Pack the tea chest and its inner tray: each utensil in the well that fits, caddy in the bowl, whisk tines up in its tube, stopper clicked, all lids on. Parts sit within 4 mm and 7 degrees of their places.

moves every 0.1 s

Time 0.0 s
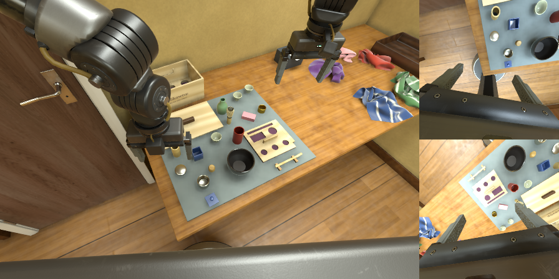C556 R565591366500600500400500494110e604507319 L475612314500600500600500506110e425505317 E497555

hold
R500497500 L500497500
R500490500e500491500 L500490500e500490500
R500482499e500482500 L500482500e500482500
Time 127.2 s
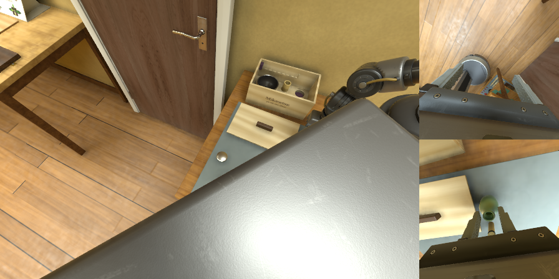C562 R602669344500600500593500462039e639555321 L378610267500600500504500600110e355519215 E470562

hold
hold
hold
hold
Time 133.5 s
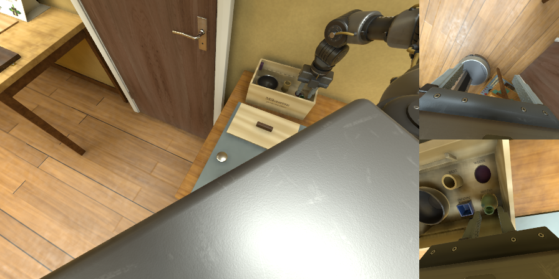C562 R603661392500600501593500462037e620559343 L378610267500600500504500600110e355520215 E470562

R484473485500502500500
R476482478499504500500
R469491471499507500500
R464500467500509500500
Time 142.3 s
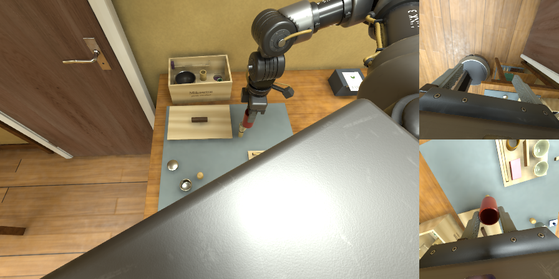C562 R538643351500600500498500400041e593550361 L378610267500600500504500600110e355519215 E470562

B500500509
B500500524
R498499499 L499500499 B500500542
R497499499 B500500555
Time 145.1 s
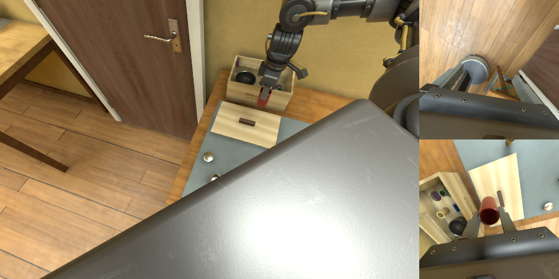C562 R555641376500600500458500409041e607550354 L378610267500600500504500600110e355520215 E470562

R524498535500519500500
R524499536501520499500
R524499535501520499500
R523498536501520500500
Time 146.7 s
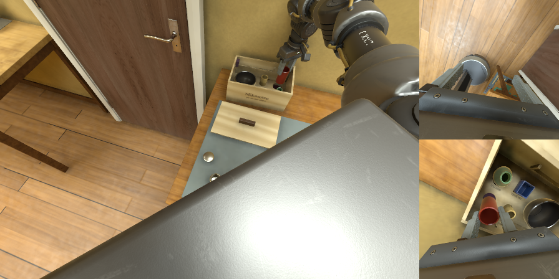C562 R585660422500600500410500456041e578567364 L378610267500600500504500600110e355520215 E470562

R500516500
R500511500
R500508500
R500505499
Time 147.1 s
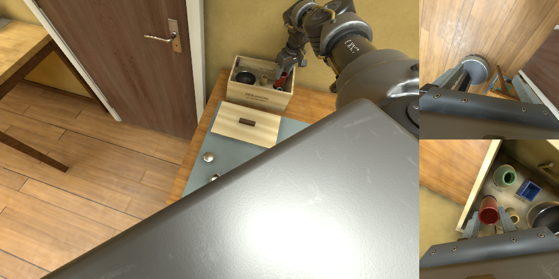C562 R585666422500600500410500456041e574573364 L378610267500600500504500600110e355520215 E470562

R500503500
R500501500
hold
hold
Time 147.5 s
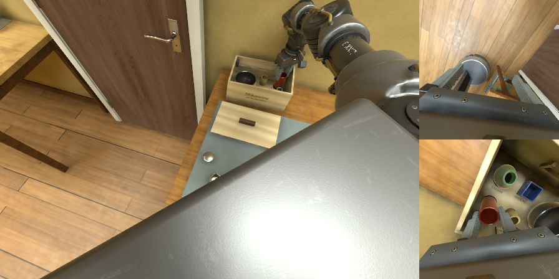C562 R585666422500600500410500456041e574573363 L378610267500600500504500600110e355520215 E470562

hold
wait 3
R500501500
R499502500
R499504500
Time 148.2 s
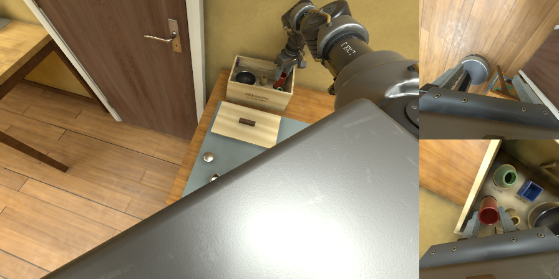C562 R585667422500600500410500456041e573574363 L378610267500600500504500600110e355520215 E470562

R500505500
R500506500
R500505500
R500505500
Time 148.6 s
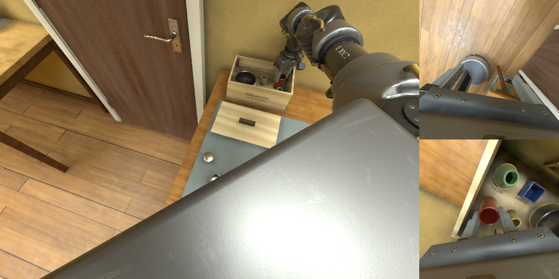C562 R585669422500600500410500456041e572576363 L378610267500600500504500600110e355520215 E470562

R500506500
R500507500
R500505500
hold
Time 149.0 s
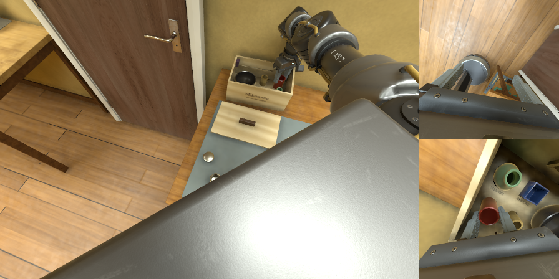C562 R585671422500600500410500456041e570579363 L378610267500600500504500600110e355520215 E470562

R500500500
hold
hold
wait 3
R500500500500500500510
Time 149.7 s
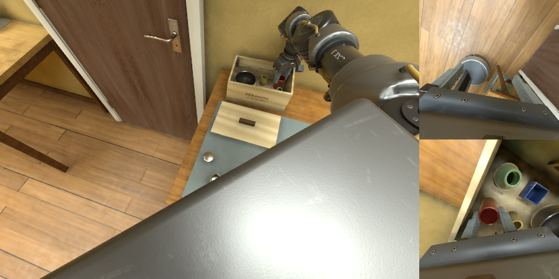C562 R585671422500600500410500456041e570579363 L378610267500600500504500600110e355520215 E470562

R500500500500500500507
hold
hold
R500497500
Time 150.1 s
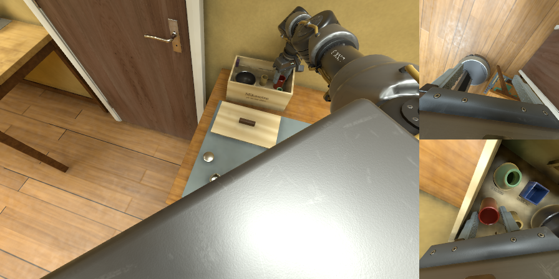C562 R585671422500600500410500456048e570579362 L378610267500600500504500600110e355520215 E470562

R500488500
R500478499
R499469497
R495468491
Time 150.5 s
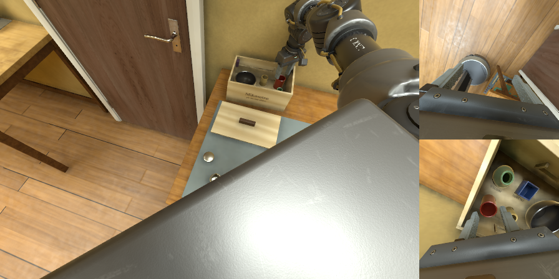C562 R585662422500600500410500456048e576571364 L378610267500600500504500600110e355520215 E470562

R489472482
R483478473500497500500
R478486466500492500500
R475494462499488500500
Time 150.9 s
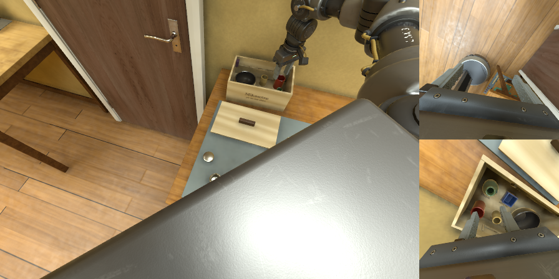C562 R577654410501600501414501450048e596561359 L378610267500600500504500600110e355520215 E470562

R475498463499484501500
R477501465499481501500
R479502467499480501500
R478502467499480500500
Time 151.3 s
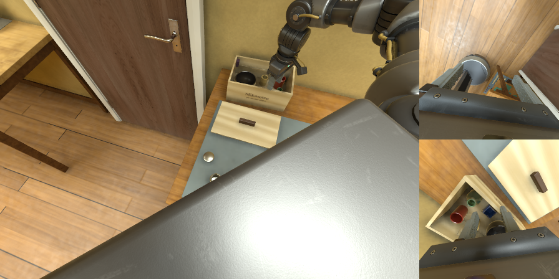C562 R568654396500600501430501429048e605560355 L378610267500600500504500600110e355520215 E470562

R479501467499481500500
R478502467499481500500
R479503467499481500500
R479503467499480500500e500499500
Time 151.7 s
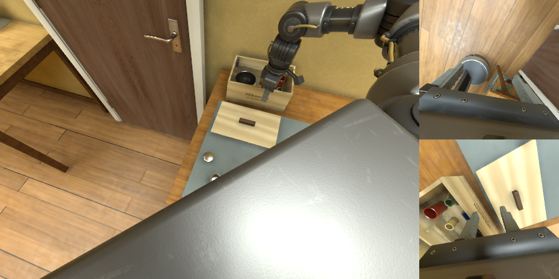C562 R559655382501600501453501412048e606560354 L378610267500600500504500600110e355520215 E470562

R480504468499480501500e497499502
R479504469500480501500
R479506468500481500500
R479506468499481500500
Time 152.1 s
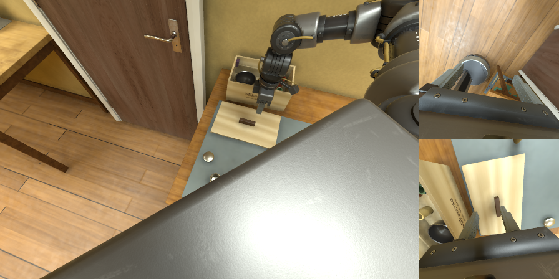C562 R551656369500600501479501402048e604561355 L378610267500600500504500600110e355519215 E470562

R479506468499481500500
R480506469500481500500
R480506469500481500500
R479506468500480500500
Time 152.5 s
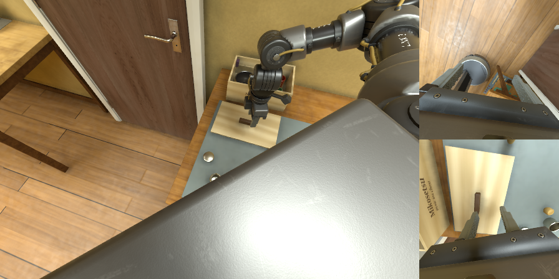C562 R543659357500600500504500400048e598564358 L378610267500600500504500600110e355519215 E470562

R479505469500480500500
R479506469499480500500
R479506469499481500500e472509509
R479506468500481500500e468510509
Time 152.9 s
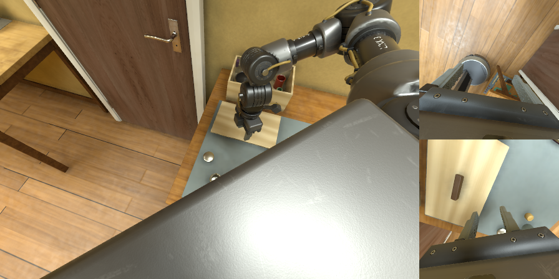C562 R533662343500600500535500406048e587569361 L378610267500600500504500600110e355520215 E470562

R480506469500481500500e465508509
R480506468500481500500e461506509
R479505469500481500500e455503509
R479505469500481500500e453505506
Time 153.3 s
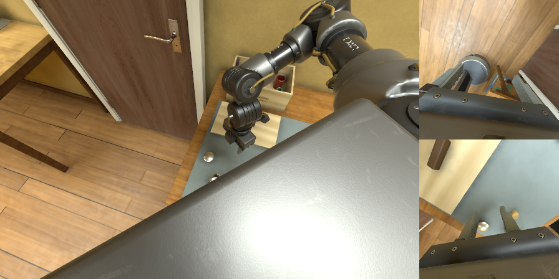C562 R525664329500600501560501420048e571571365 L378610267500600500504500600110e355519215 E470562

R479506468500480500500e452511502
R478506466499481500500e449511499
R477507464499484500500e439506496
R475507463500487500500
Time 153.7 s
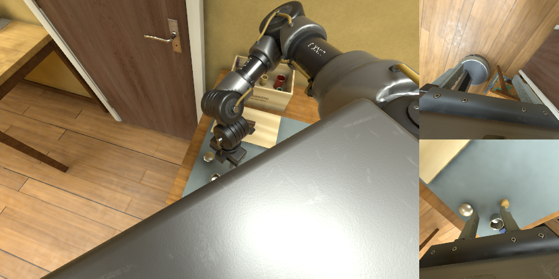C562 R516667315500600500578500438048e548575364 L378610267500600500504500600110e355520215 E470562

R477506465500492500500
R481506470500497500500e449507485
R487507478e459500488
R491508486e474502491
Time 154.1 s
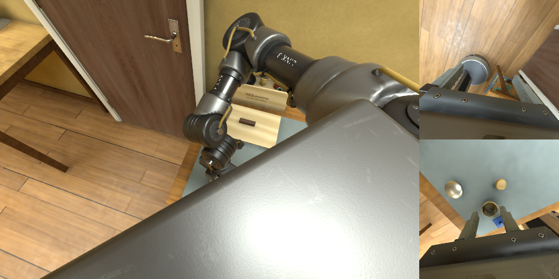C562 R509670304500600500581500442048e526578359 L378610267500600500504500600110e355520215 E470562

R496508494
R500507499
R501504500
hold
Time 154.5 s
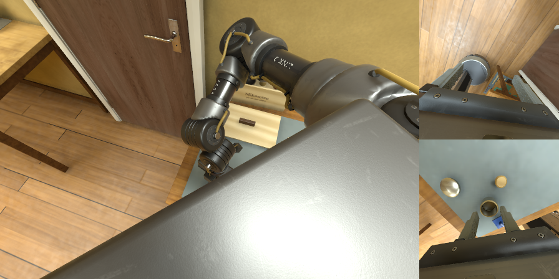C562 R508672303500600500581500442048e524580357 L378610267500600500504500600110e355520215 E470562

hold
R500500500500500500510
R500500500
hold
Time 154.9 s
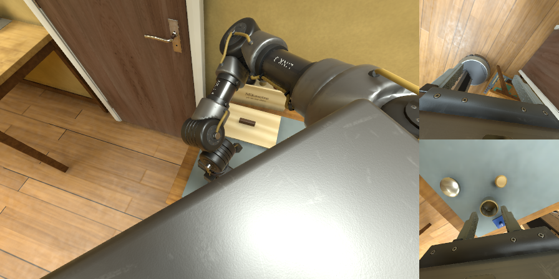C562 R508672303500600500581500442057e525580357 L378610267500600500504500600110e355520215 E470562

hold
hold
R501503500
R502509501
R502513502
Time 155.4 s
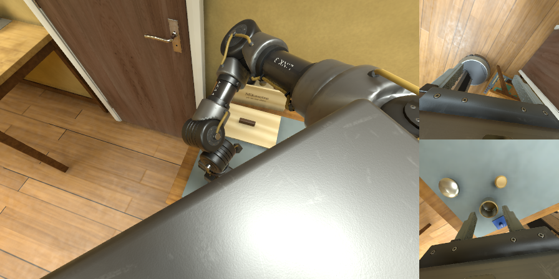C562 R508674303500600500581500442058e526582357 L378610267500600500504500600110e355520215 E470562

R501514501
R501512500
R500508500
R500504500
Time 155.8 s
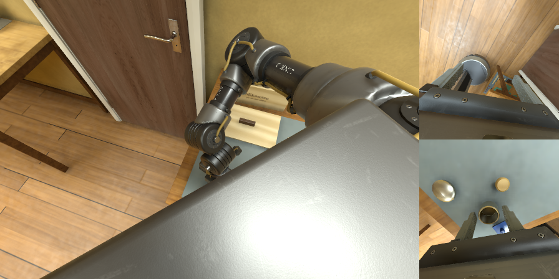C562 R509678303500600500581500442058e528585356 L378610267500600500504500600110e355520215 E470562

hold
hold
R500500500500500500460
R500500500500500500460
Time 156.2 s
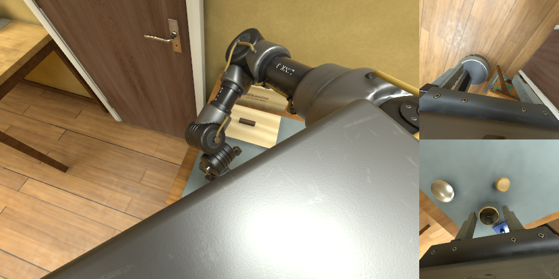C562 R509679303500600500581500442058e529586356 L378610267500600500504500600110e355520215 E470562

R500500500500500500460
R500499500500500500460
R500500500500500500490
R500493500500500500490
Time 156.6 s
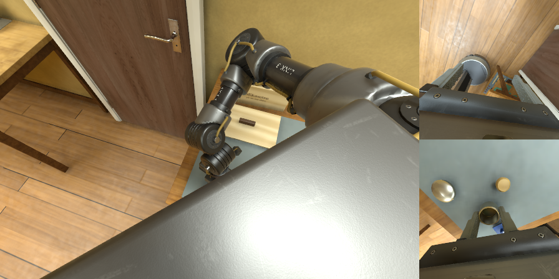C562 R509679303500600500581500442043e529586356 L378610267500600500504500600110e355520215 E470562

R500484500500500500490
R502478509
R507478521500501500500
R511479535500502500500
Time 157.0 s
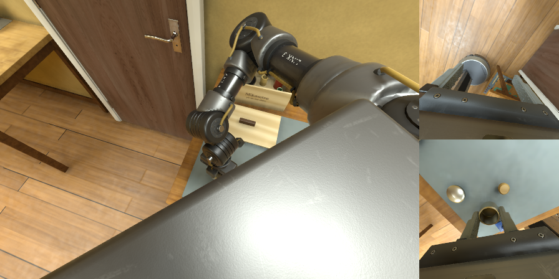C562 R511670309500600500581500441043e531579360 L378610267500600500504500600110e356520215 E470562

R515480546500503500500
R517482552500504500500
R518483554500505500500e558467512
R517483554500505500500
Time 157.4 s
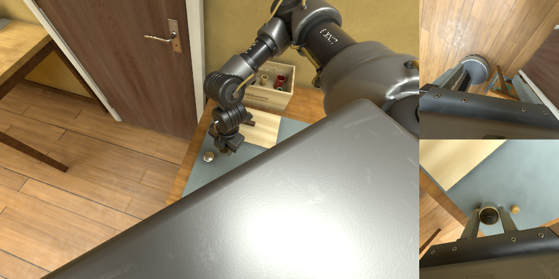C562 R517663330500600500577500436043e552566366 L378610267500600500504500600110e355520214 E470562

R516483554500505500500
R516484554500505500500
R517484554500506500500
R517484554501506500500
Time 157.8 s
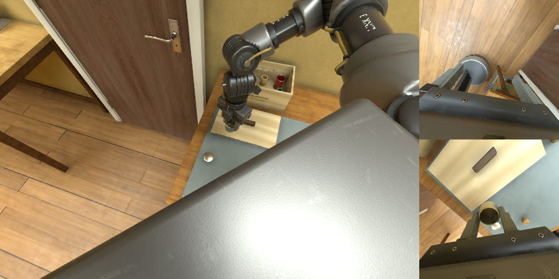C562 R523656353500600500572500430043e572556367 L378610267500600500504500600110e355520215 E470562

R517483554501505500500
R516483553500505500500e520483497
R516484553500505500500e514484497
R516484554501505500500
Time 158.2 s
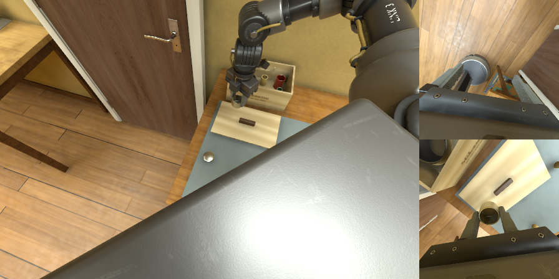C562 R530649375499600500567500425043e581549365 L378610267500600500504500600110e355520215 E470562

R517485554501505499500
R517488555501505499500
R517492555500505500500
R517499554500505500500
